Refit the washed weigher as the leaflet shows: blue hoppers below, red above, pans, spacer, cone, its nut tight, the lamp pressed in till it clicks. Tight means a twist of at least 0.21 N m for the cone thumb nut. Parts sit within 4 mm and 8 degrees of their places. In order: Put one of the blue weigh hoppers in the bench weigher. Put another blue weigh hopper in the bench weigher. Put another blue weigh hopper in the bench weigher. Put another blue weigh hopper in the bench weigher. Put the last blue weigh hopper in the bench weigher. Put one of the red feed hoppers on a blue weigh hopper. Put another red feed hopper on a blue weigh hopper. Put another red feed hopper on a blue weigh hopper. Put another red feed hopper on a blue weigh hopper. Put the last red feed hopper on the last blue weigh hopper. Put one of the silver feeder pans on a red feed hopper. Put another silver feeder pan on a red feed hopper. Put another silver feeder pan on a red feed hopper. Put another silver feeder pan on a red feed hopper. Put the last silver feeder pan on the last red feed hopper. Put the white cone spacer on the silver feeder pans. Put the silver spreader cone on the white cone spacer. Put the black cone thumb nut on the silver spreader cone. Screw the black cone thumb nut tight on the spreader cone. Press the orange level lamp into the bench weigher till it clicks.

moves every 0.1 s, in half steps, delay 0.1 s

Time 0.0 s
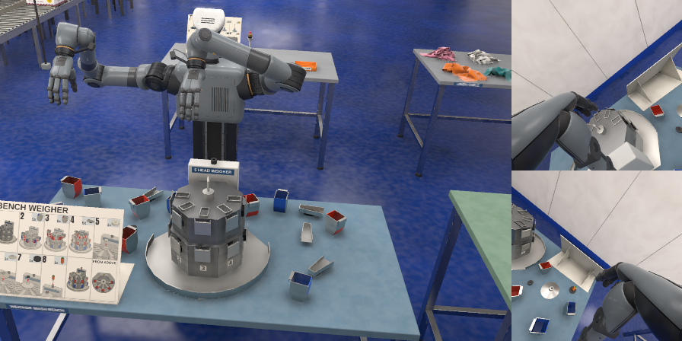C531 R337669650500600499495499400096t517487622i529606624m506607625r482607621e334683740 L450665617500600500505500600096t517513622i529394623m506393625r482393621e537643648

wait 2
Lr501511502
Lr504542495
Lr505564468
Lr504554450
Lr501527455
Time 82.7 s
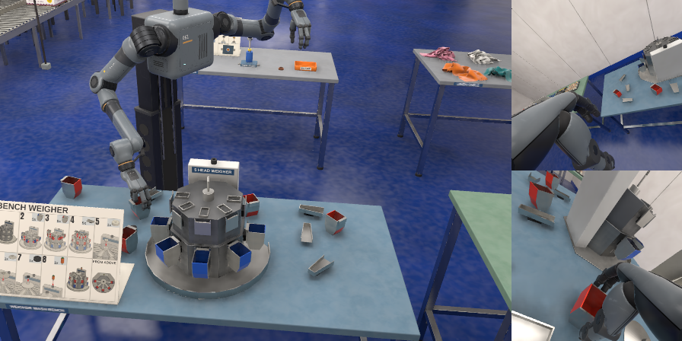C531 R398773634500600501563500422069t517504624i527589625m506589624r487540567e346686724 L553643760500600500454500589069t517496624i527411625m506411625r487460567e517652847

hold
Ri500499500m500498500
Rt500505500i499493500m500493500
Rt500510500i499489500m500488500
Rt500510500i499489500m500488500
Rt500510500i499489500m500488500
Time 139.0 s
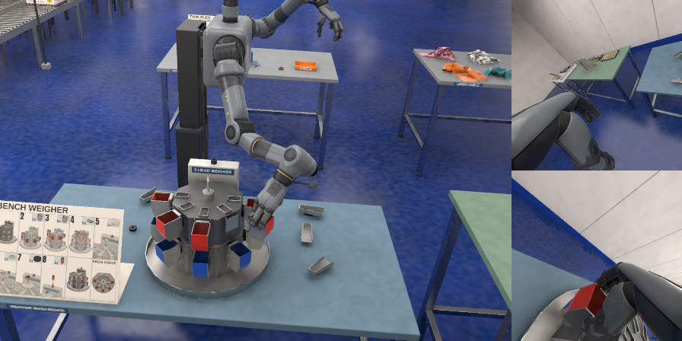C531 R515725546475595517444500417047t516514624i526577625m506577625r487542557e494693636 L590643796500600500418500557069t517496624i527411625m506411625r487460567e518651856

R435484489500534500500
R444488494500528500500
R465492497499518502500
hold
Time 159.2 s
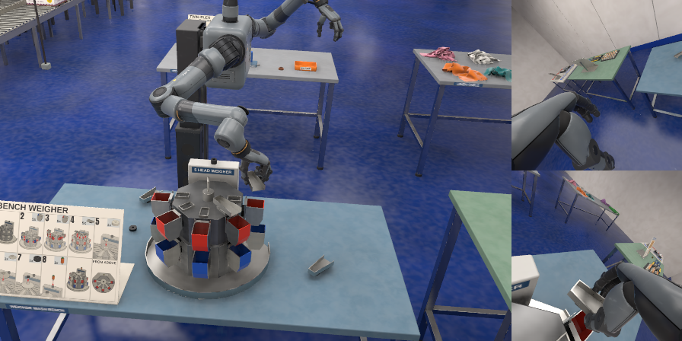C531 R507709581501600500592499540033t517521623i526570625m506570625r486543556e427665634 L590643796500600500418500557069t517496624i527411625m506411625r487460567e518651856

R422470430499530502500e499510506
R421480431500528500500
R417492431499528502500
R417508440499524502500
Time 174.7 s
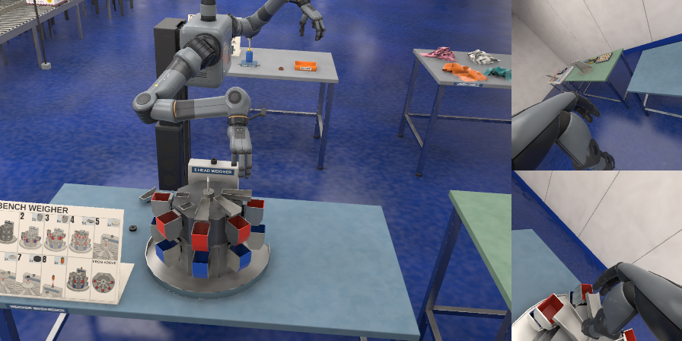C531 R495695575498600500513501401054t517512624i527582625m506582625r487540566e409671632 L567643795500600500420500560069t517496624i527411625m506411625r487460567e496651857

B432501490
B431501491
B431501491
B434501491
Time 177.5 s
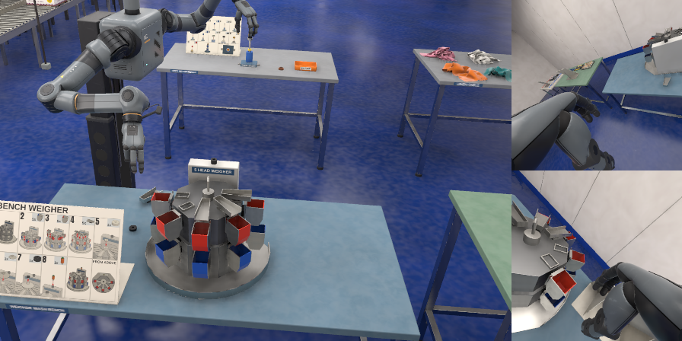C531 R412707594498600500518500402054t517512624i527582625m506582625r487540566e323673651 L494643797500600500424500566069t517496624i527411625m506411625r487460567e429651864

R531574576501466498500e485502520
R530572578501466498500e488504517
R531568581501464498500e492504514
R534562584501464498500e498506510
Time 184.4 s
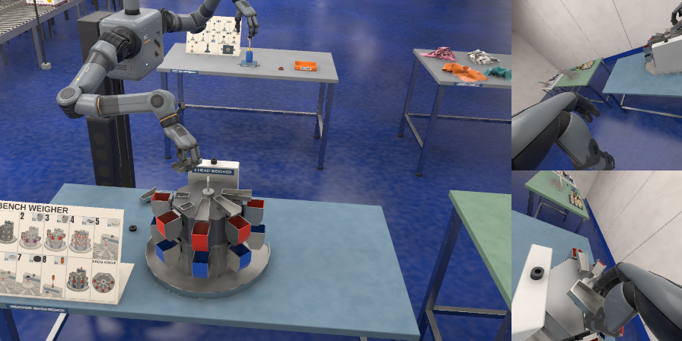C531 R452702588500600501575500434033t517521623i526570625m506570625r487542557e348669632 L494643797500600500424500566069t517496624i527411625m506411625r487460567e429651864

R501544400
R503542410
R505536426
R505522452
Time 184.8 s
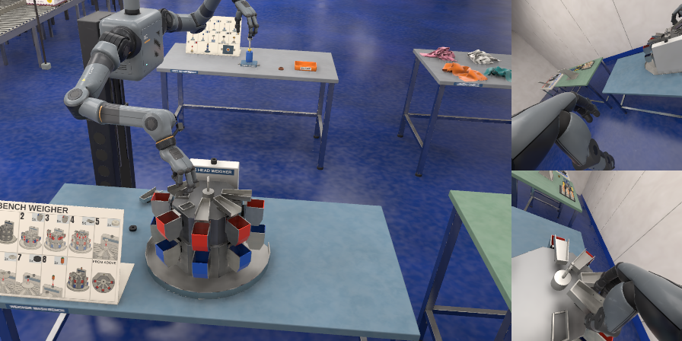C531 R452711567500600501573500432033t517521623i526570625m506570625r487542557e355669630 L494643797500600500424500566069t517496624i527411625m506411625r487460567e429651864

R502508479
hold
R501498503
hold
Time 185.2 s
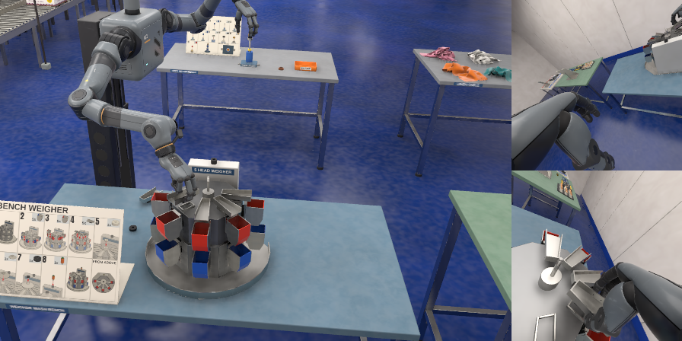C531 R452713563500600500573500432033t517521623i526570625m506570625r487542557e359669629 L494643797500600500424500566069t517496624i527411625m506411625r487460567e429651864

R502506501500502500500
R502518501
R502524501500502500500
R502522501
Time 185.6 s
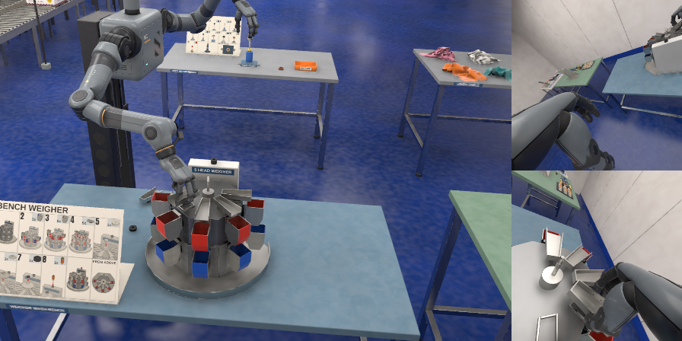C531 R453715563500600500573500431033t517521623i526570625m506570625r487542557e359670629 L494643797500600500424500566069t517496624i527411625m506411625r487460567e429651864

R500516500
R500512500
R500510500
R499510502
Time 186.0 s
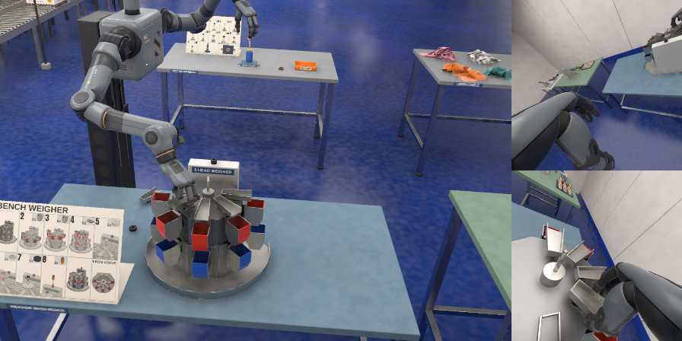C531 R453719562500600500572500431033t516521623i526570625m506570625r487542557e360671630 L494643797500600500424500566069t517496624i527411625m506411625r487460567e429651864

R501508503
hold
hold
hold
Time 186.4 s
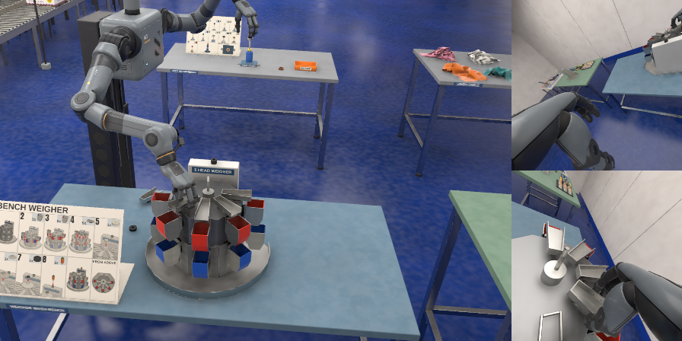C531 R453720563500600500572500431033t516521623i526570625m506570625r487542557e360672630 L495643797500600500425500566069t517496624i527411625m506411625r487460567e429651864

Rt501508499i500496499m500496499
R500496500t500499500i500499500m500499500
R500490500i500501500m500501500
R499484502t500499500i500502500m500502500
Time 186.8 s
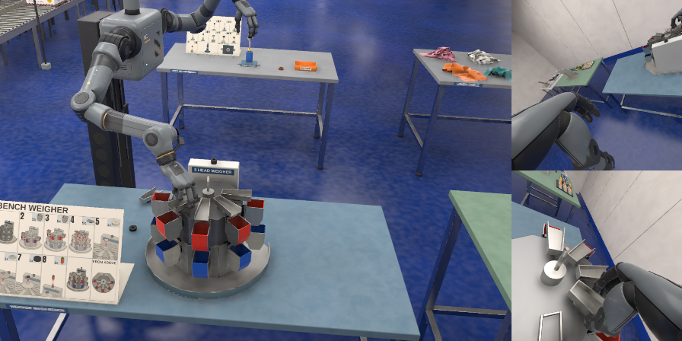C531 R453720563500600500572500431035t516519624i526570625m506571625r487542557e360672630 L494643797500600500424500566069t517496624i527411625m506411625r487460567e429651864

R497470501t500499500i500503500m500503500
R496456505t500498500i500503500m500503500
R488444528t500492500i501509500m500509500r500499504
R477442553i501509500m500509500r500498506
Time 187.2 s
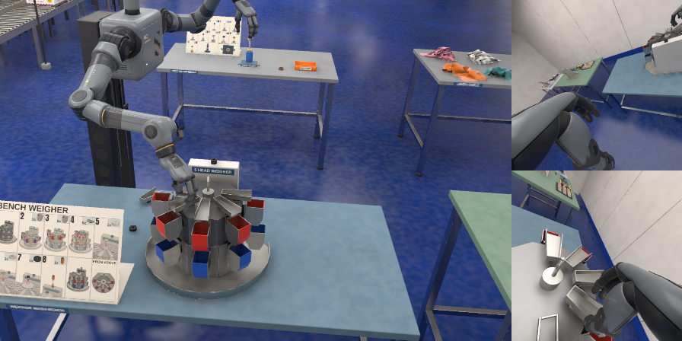C531 R452713564501600500572499431040t516518624i526574625m506574625r487542557e359670630 L494643797500600500424500566069t517496624i527411625m506411625r487460567e429651864

R460460574t500495500r500498508
R445486588
R439510592499500502500r500500504
R437528591496500505500t501500500
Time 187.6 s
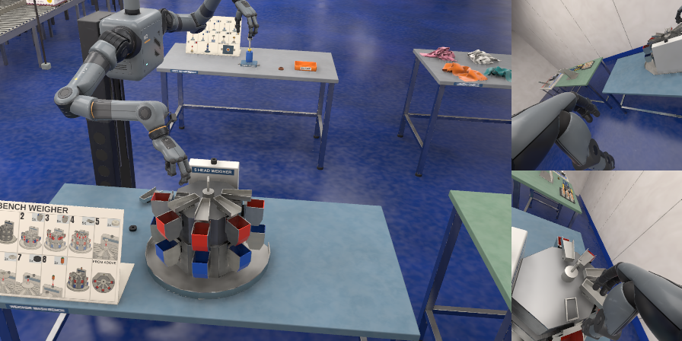C531 R445706578501600499572499431054t516511624i527582625m506582625r487540564e345670633 L495643797500600500424500566069t517496624i527411625m506411625r487460567e429651864

R443540587495498507500e429510548
R447550588492498508500e436508549
R455556590492498509500
R462558588492498509500
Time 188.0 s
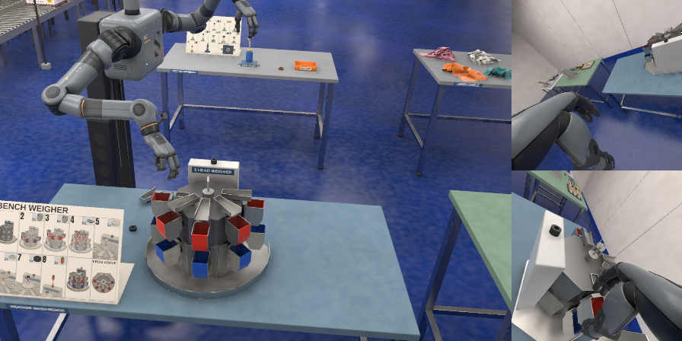C531 R432714597497600494573498432054t517511624i527582625m506582625r487540566e330673644 L494643797500600500425500566069t517496624i527411625m506411625r487460567e429651864

R468564586490498509500
R473568584490498509500
R479572585490498509500
R482574584490498509500
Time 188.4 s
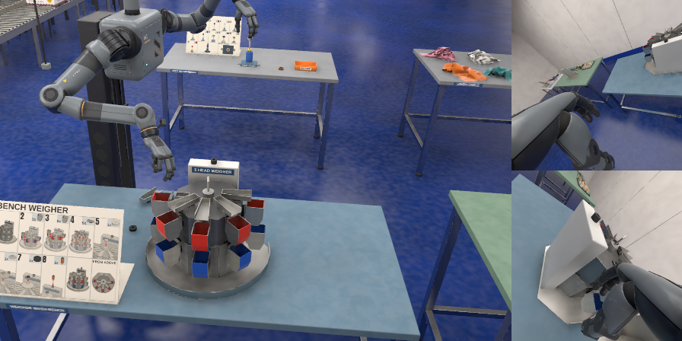C531 R424729617490598485574498433054t517511624i527582625m506582625r487540566e322677655 L494643797500600500424500566069t517496624i527411625m506411625r487460567e429651864

R479574580490498509500e492520540
R472574581490498509500e490516539
R468572580491498507500
R464572580492498508500
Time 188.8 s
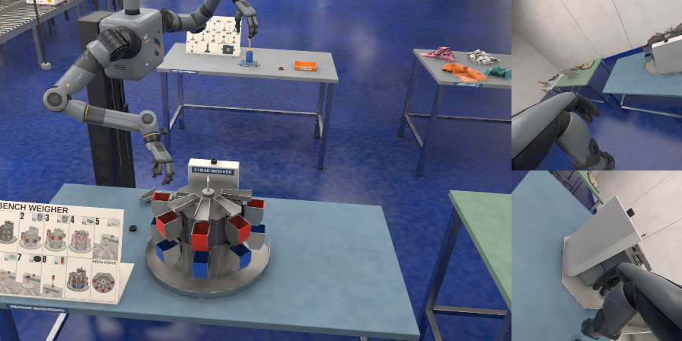C531 R419745635484596477575497434054t517511624i527582625m506582625r487540566e320681664 L494643797500600500425500566069t517496624i527411625m506411625r487460567e429651864

R460570579
R459568576499500502500
R457566575500500500500e485498541
R457562571e488498534
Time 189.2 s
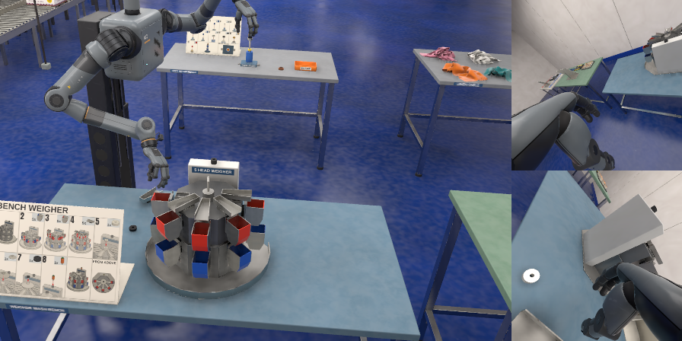C531 R411760651481595474575497434054t517511624i527582625m506582625r487540566e317684675 L494643797500600500424500566069t517496624i527411625m506411625r487460567e429651864

R462554560e490498528
R470542546
R483522525
R494508508
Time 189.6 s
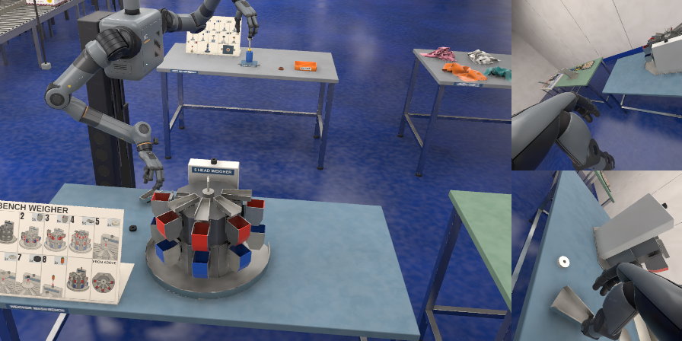C531 R404770662481595474575497434054t517511624i527582625m506582625r487540566e315684681 L494643797500600500424500566069t517496624i527411625m506411625r487460567e429651864

hold
hold
hold
hold
R499524497
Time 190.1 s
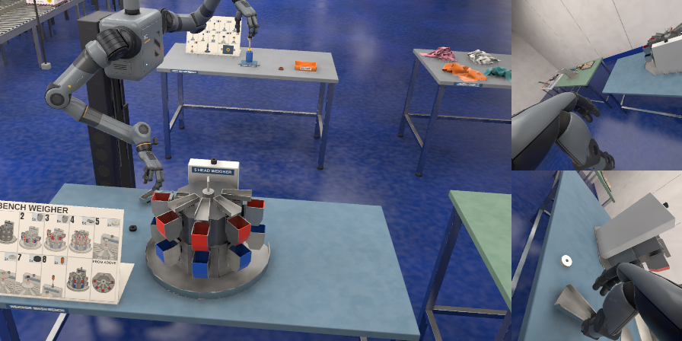C531 R403771664481595474575497434054t517511624i527582625m506582625r487540566e315684682 L494643797500600500424500566069t517496624i527411625m506411625r487460567e429651864

R500548496499500502500
R502550496
R500536500
R500524500
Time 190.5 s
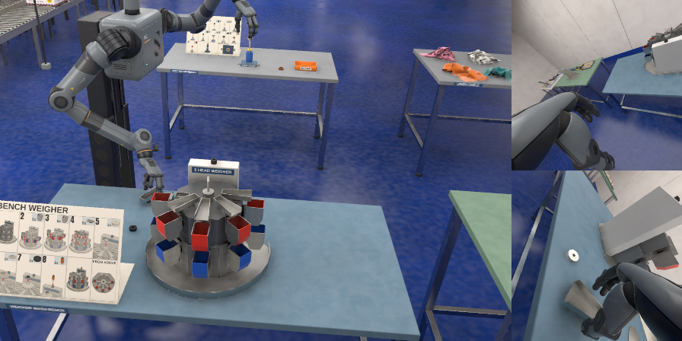C531 R403780663480595474575497434054t517511624i527582625m506582625r487540566e317687682 L494643797500600500424500566069t517496624i527411625m506411625r487460567e429651864

R500516500
R500508500
hold
hold
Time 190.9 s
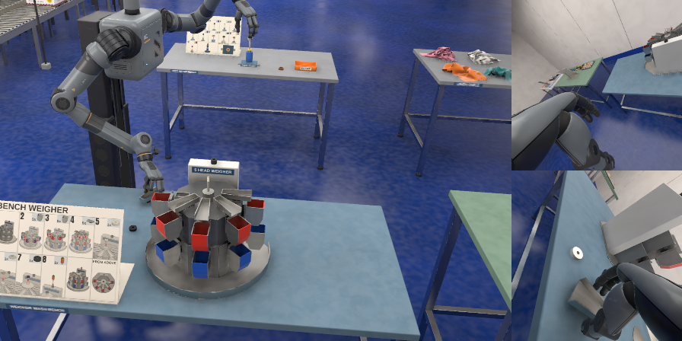C531 R403783663481595474575497434054t517511624i527582625m506582625r487540566e319688682 L494643797500600500424500566069t517496624i527411625m506411625r487460567e429651864

Rt500503500i500497500m500496500
Rt500508500i499492500m500491500
Rt500512500i499488500m500487500
Rt500511500i499488500m500487500
Rt500510500i499489500m500493500
Rt500499500i500498500m500498499
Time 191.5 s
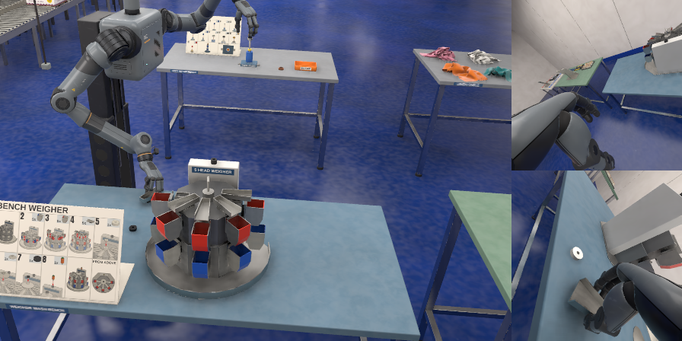C531 R403782663481595474575497434035t517520624i526572625m506571626r487540566e319688682 L494643797500600500424500566069t517496624i527411625m506411625r487460567e429651864

Rt500506499i500497499m500497498r500500499
Rt501512497i500495498m500494497r500500497
R500498500t501516496i500494498m500493497
R500484500r500500497
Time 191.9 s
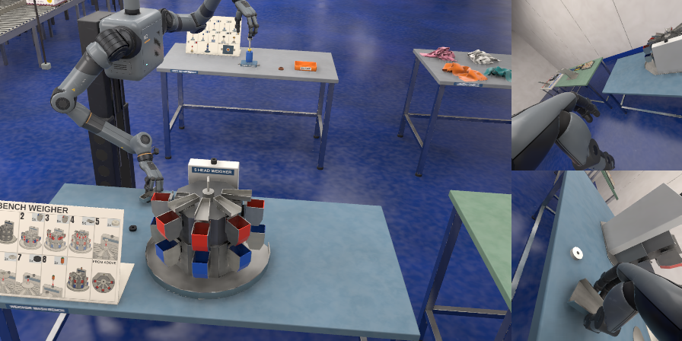C531 R403782663481595474575497434034t517520624i526570625m506570625r487540565e319688682 L494643797500600500424500566069t517496624i527411625m506411625r487460567e429651864

R504468500t501516497i499491498m500491498r500500497
R529452497e501500494
R559438495r500500497e517514492
R577430492500496500500e527522488
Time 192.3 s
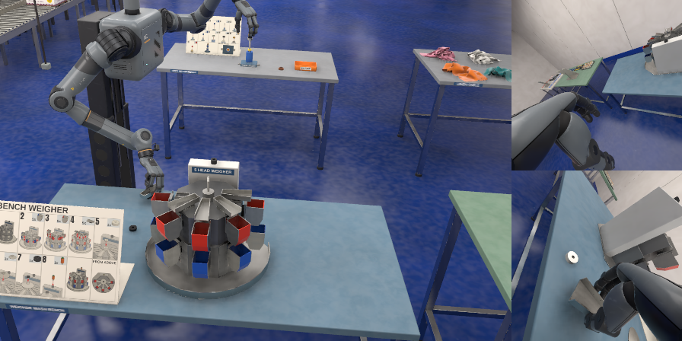C531 R404778663480595474575498434033t517521623i526570625m506570625r487540562e318687682 L494643797500600500424500566069t517496624i527411625m506411625r487460567e429651864

R582426491500490500500r500501497
R583424490498478499500
R581422489498468499500
R579424488500464500500t501516497r500501498
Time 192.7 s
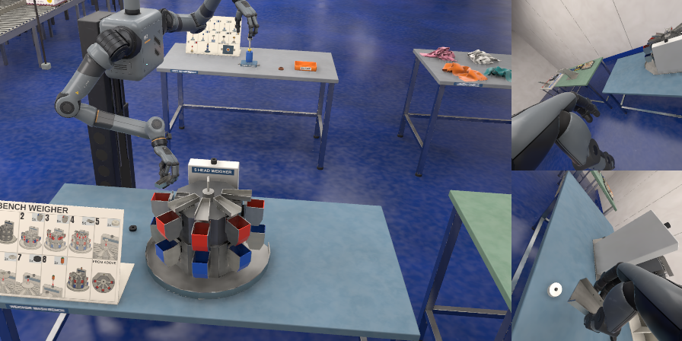C531 R423761661483595472581497441033t517520624i526569625m506569625r487541558e324692678 L495643797500600500424500566069t517496624i527411625m506411625r487460567e429651864

R577424487500462500500e539502434
R575426486500460500500e541496428
R572428485500460500500e542490431
R568430483500462500500e544484432
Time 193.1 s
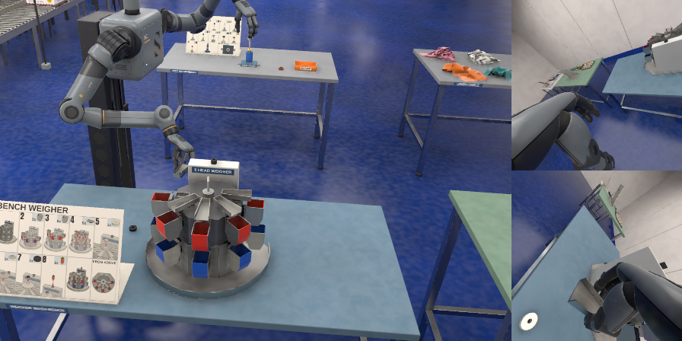C531 R440744658492594468594497466033t517520624i526569625m506569625r487542556e333692665 L494643797500600500424500566069t517496624i527411625m506411625r487460567e429651864

R564430482501462498500e545478430
R561432480501462498500
R557432479500462500500
R557432474502462501500
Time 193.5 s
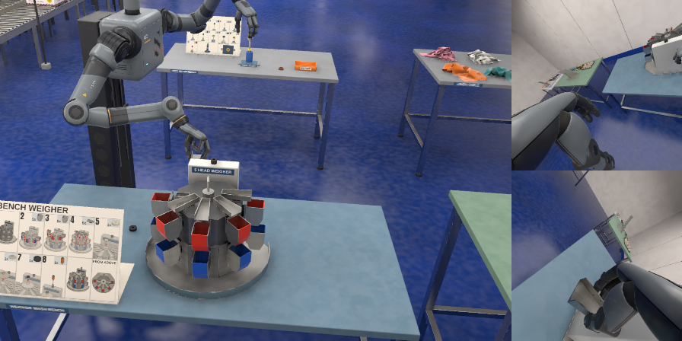C531 R454729654501594467600497495033t517520624i526569625m506569625r487542556e342688650 L494643797500600500425500566069t517496624i527411625m506411625r487460567e429651864

R554432471502460501500
R547434466500462500500
R538436462500464500500
R527440457503466499500
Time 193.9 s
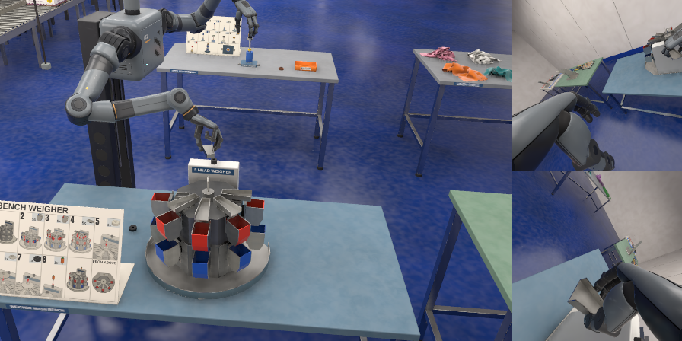C531 R466715648510594468597498524033t517520624i526569625m506569625r487542556e351677636 L495643797500600500424500566069t517496624i527411625m506411625r487460567e429651864

R517444451503468499500
R506448446500468500500
R496454444500470500500
R488460443502470501500
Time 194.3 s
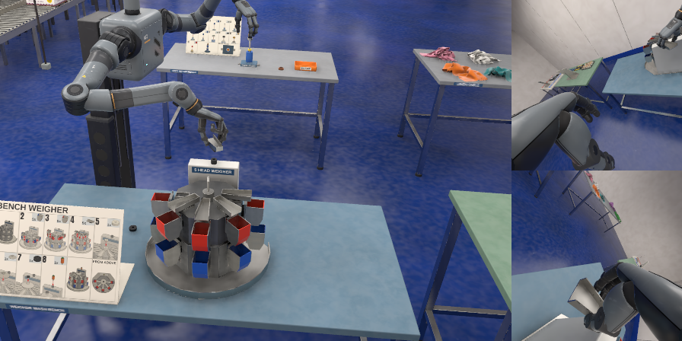C531 R470702638518594472588497547033t517520624i526569625m506569625r487542556e353663628 L494643797500600500424500566069t517496624i527411625m506411625r487460567e429651864

R479464441502470501500
R470468437500468500500
R465474435500466500500
R458482430502466501500
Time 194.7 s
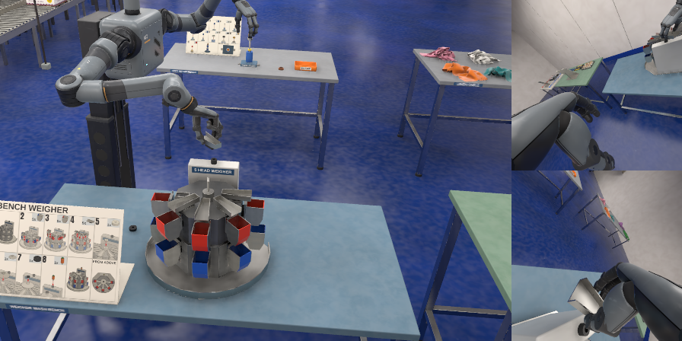C531 R467695627523594476577497564033t517520624i526569625m506569625r487542556e350656626 L495643797500600500424500566069t517496624i527411625m506411625r487460567e429651864

R456492425501466503500
R455506416501462503500
R457520412499460502500
R457538412499462502500
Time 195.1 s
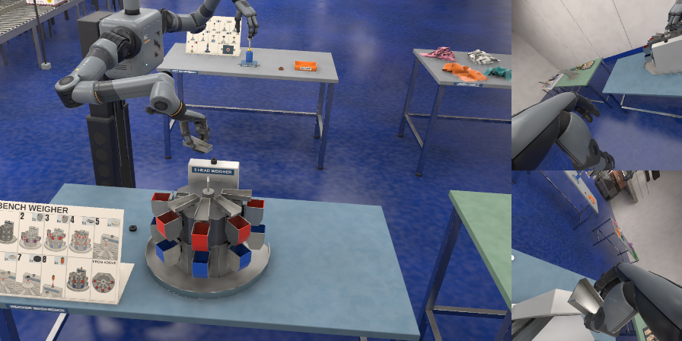C531 R458692609530594484555497583033t517520624i526569625m506569625r487542556e351657626 L494643797500600500424500566069t517496624i527411625m506411625r487460567e429651864

R461552414501462503500
R465562418500464504500
R471568425498466504500
R478566439499472502500
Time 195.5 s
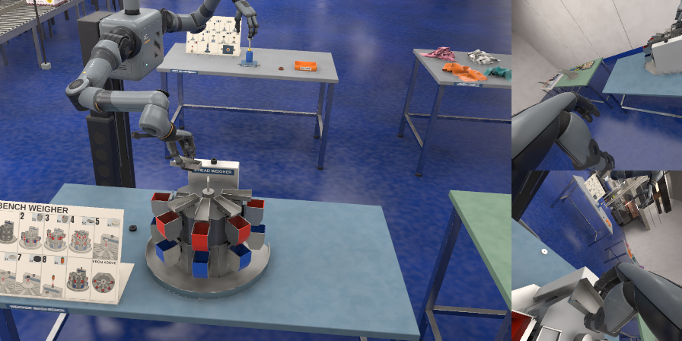C531 R450701591533594494530496595033t517520624i526569625m506569625r487542556e362659624 L494643797500600500424500566069t517496624i527411625m506411625r487460567e429651864

R484552456499480502500
R490532478497488503500
R494512493
hold
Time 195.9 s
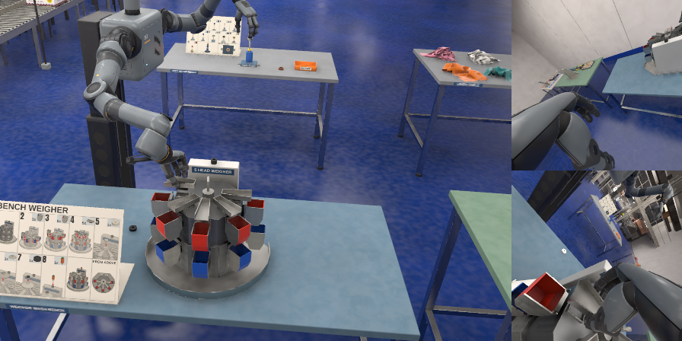C531 R446712580534594499514496599033t517520624i526569625m506569625r487542556e375660624 L495643797500600500424500566069t517496624i527411625m506411625r487460567e429651864

hold
hold
hold
R501516503499498497500
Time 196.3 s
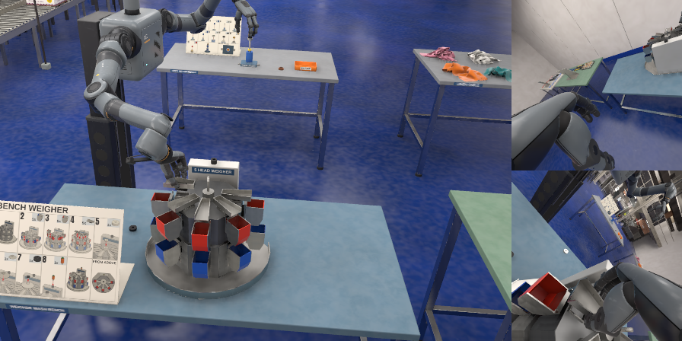C531 R446713580533594498514498599033t517520624i526569625m506569625r487542556e375660624 L494643797500600500424500566069t517496624i527411625m506411625r487460567e429651864

R500528504498496495500
R498528504497498497500
R499518502
R500514500
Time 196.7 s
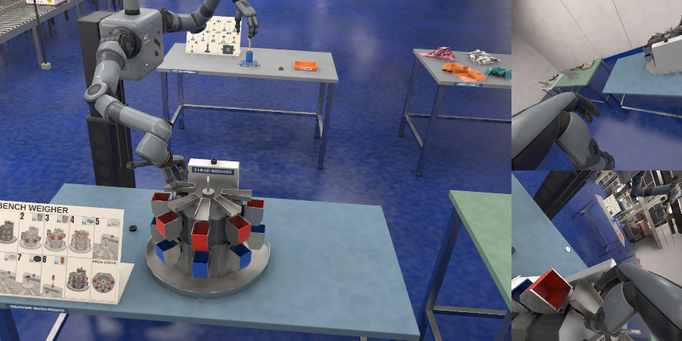C531 R446717581535594497512499599033t517520624i526569625m506569625r487542556e375662625 L494643797500600500424500566069t517496624i527411625m506411625r487460567e429651864

R500514500
R500510500
R500506500
hold
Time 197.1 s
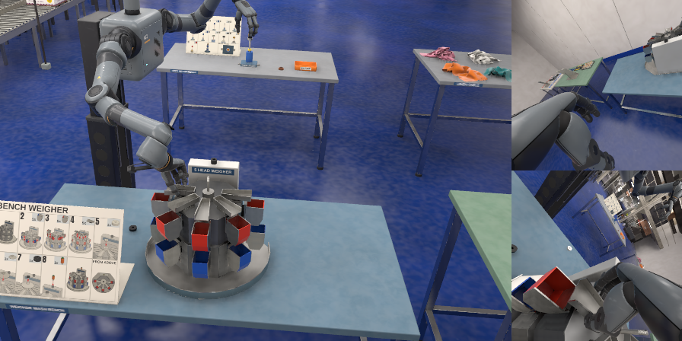C531 R446720581535594497512499599033t517520624i526569625m506569625r487542556e376663625 L495643797500600500424500566069t517496624i527411625m506411625r487460567e429651864

hold
Rt501512498i500494499m500494498r500501500
R500498500t500504500i500498500m500498500
R497492501t500499500i500501500m500501500r500499500
R496484500t500499500i500501500m500501500r500499500
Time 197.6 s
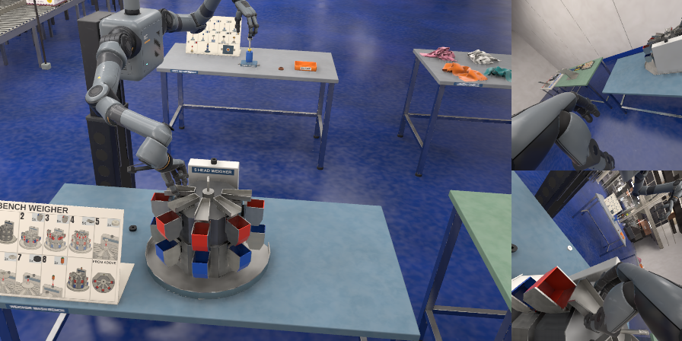C531 R446720581535594497512499599033t517520624i526570625m506569625r486543556e376663625 L494643797500600500424500566069t517496624i527411625m506411625r487460567e429651864

R494472499t500499500i500502500m500502500
R490460504t500498500i500502500m500502500
R474460526t500495500i501506500m500507500r500500502e439482496
R458468552502502501500t500493500i501509500m500510500r500499505
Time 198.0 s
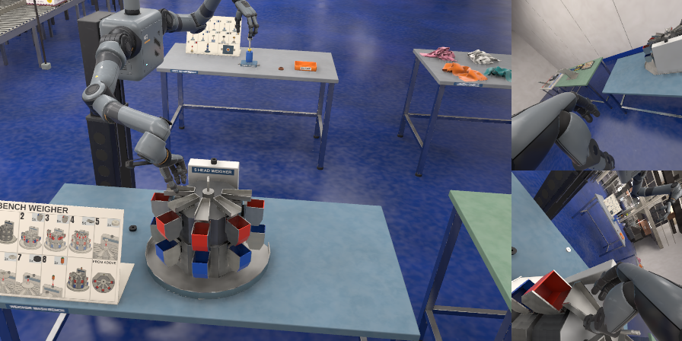C531 R445715581535594496512499599037t517518624i526572625m506571626r487542556e373662624 L495643797500600500424500566069t517496624i527411625m506411625r487460567e429651864

R452488573502506505500t500496500m500508499r500499505
R453508584501510507500r500499506
R461532586502512510500r500499506
R471550583504514510500
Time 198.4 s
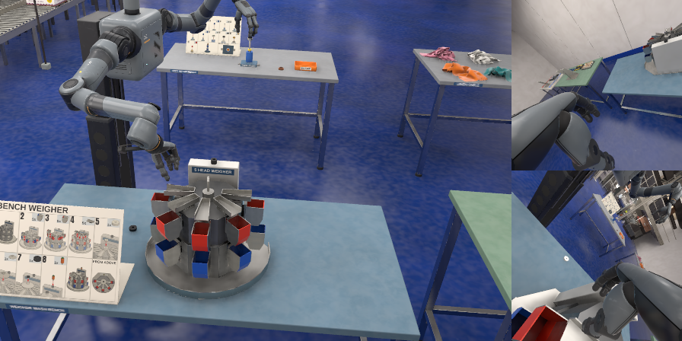C531 R435712595532595495517500599051t516512624i527580625m506580625r487541562e351659627 L494643797500600500425500566069t517496624i527411625m506411625r487460567e429651864

R479562580504514510500r500500503
R484568578504514510500
R487570577503514512500e470512520
R489568578503516512500e476510516
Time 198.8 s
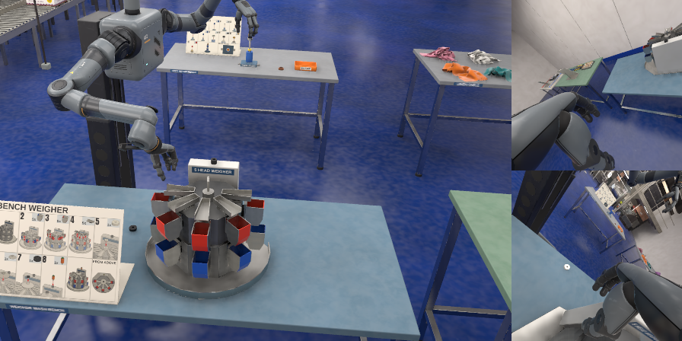C531 R430725613523597494527499596052t516512624i527581625m506581625r487540567e340663633 L495643797500600500424500566069t517496624i527411625m506411625r487460567e429651864

R492568579504516510500e482514516
R497568579504516510500
R504568578504514510500
R510568578506514511500
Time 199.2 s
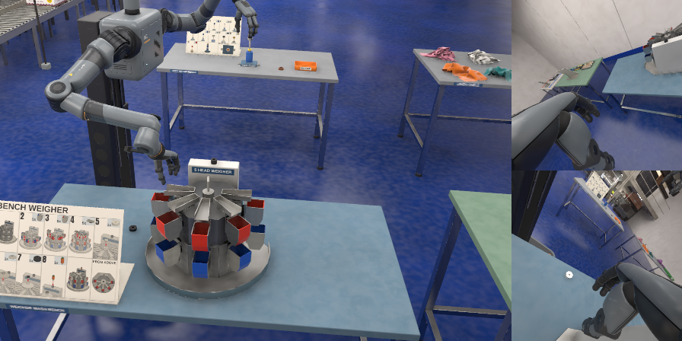C531 R429740630514599495538500592052t516512624i527581625m506581625r487540567e336666636 L494643797500600500424500566069t517496624i527411625m506411625r487460567e429651864

R511570576506516511500
R509570576505514509500
R507572575503512508500
R508572573503512508500
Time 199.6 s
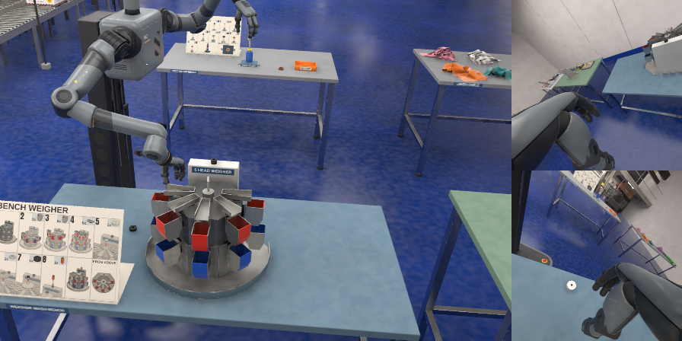C531 R430755646505600498548500588052t516512624i527581625m506581625r487540567e339674639 L495643797500600500424500566069t517496624i527411625m506411625r487460567e429651864

R507572570504510506500
R506568568
R504558556500502500500
R504544543
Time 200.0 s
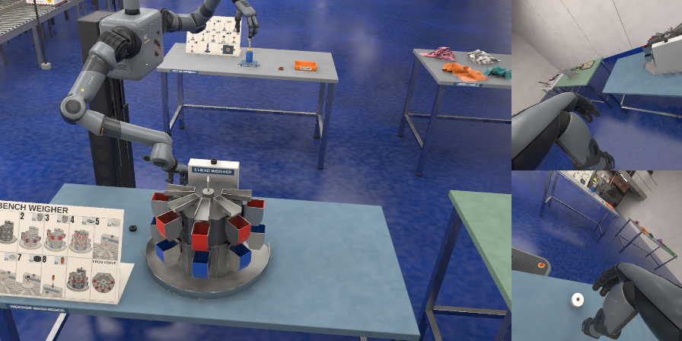C531 R432771661500600500554500584052t516512624i527581625m506581625r487540567e343683645 L494643797500600500424500566069t517496624i527411625m506411625r487460567e429651864

R501526524
hold
hold
hold
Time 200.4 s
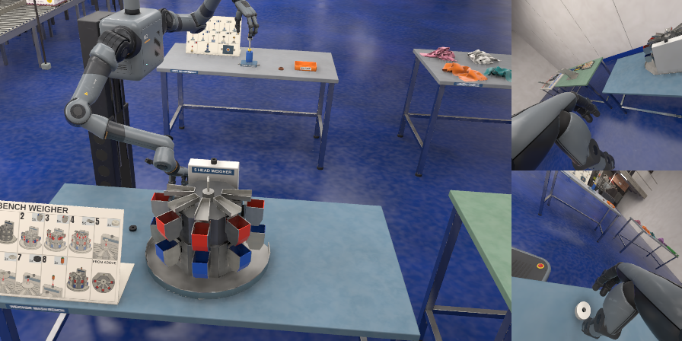C531 R432777667500600500555500584052t516512624i527581625m506581625r487540567e344687648 L494643797500600500424500566069t517496624i527411625m506411625r487460567e429651864

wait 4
Rt500499500i500502500m500499500
Rt500494500i501508501m500491497
Rt500485500i501516501m500471480
R500498500t501479499i502518500m500465461
Rt501480498i502517498m500474457
